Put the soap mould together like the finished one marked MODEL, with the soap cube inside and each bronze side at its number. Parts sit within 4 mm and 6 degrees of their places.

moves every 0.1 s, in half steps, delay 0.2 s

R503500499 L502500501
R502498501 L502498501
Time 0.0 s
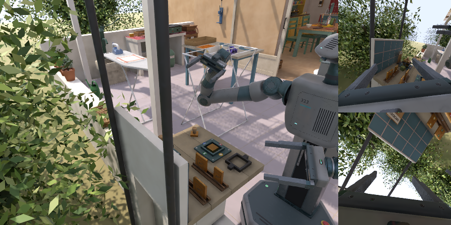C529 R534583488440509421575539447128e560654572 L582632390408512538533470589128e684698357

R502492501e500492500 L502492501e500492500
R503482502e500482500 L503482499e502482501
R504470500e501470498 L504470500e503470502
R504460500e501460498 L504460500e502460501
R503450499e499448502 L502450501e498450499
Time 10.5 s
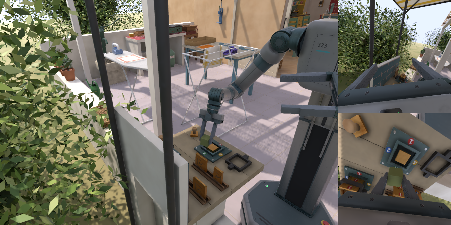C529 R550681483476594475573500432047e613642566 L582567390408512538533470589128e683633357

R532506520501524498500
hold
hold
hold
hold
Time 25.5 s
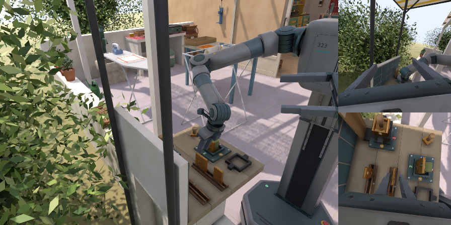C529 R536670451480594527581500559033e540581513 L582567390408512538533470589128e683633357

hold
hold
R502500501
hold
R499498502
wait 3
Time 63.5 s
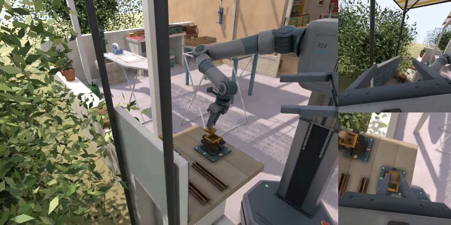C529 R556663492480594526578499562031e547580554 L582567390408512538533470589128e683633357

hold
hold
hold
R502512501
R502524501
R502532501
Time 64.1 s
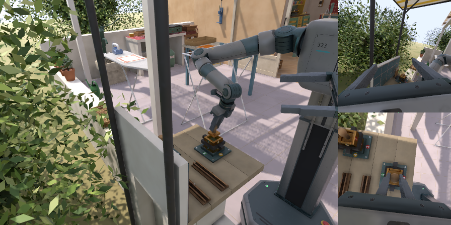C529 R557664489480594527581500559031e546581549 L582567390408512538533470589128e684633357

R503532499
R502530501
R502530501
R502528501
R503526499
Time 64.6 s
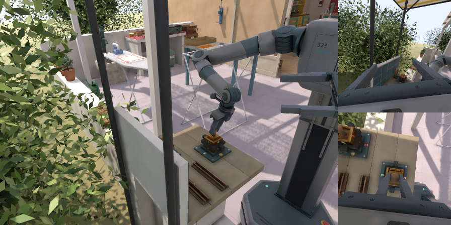C529 R557670489480594527581500559031e547585549 L582567390408512538533470589128e684633357

hold
R502506501
hold
R502500501
hold
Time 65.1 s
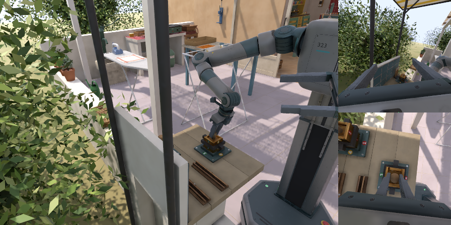C529 R557675489480594527581500559031e547586548 L582567390408512538533470589128e684633357

hold
hold
R502502501500500500525
hold
hold
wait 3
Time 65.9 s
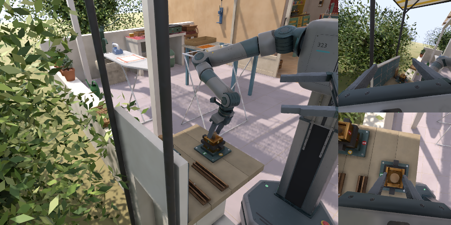C529 R557675489481594527581500559056e547586548 L582567390408512538533470589128e684633357

R503472499
R502442501
R498408512
R492394530
R481396558
R472410583
R467426601
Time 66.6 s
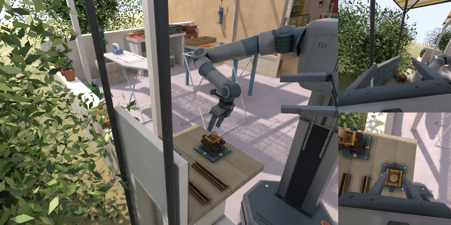C529 R557661490480594526581500559056e547580552 L582567390408512538533470589128e684633357

R466438602
R472450587
R479464566
R489478537
hold
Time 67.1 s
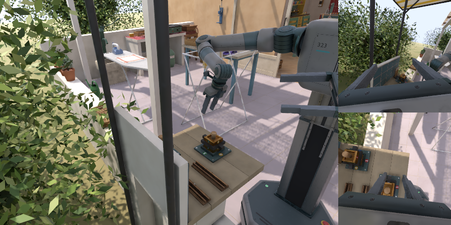C529 R550644511481595526581500559056e557564578 L582567390408512538533470589128e684633357

R500498504
hold
hold
hold
hold
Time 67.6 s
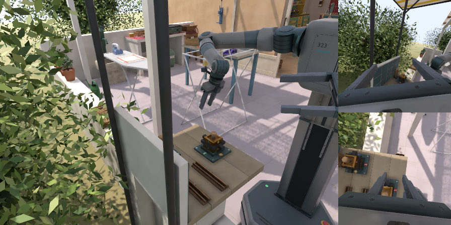C529 R548642515481594527581500559056e559563580 L582567390408512538533470589128e684633357

hold
hold
hold
hold
hold
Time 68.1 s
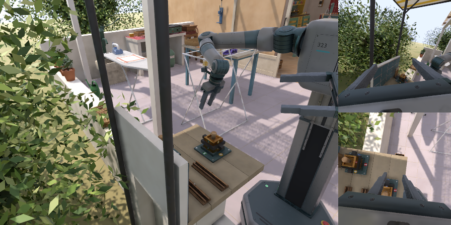C529 R548642515481594527581500559056e559563580 L582567390408512538533470589128e684633357

hold
hold
hold
hold
hold
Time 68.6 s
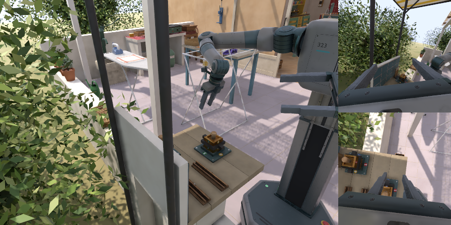C529 R548642515481594527581500559056e559563580 L582567390408512538533470589128e684633357

done
